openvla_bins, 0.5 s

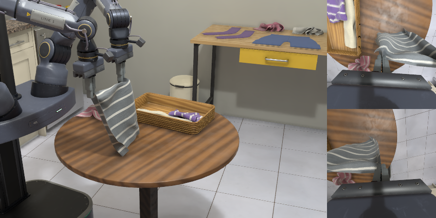R -246 -51 1365, 0 92 39, -45 35 -82, 2. L -160 -116 1519, 0 92 39, -45 35 -82, 2. Camera 731, 0 -92 -39

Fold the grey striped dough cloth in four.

112 95 123 128 128 128 0 112 94 124 128 128 128 0
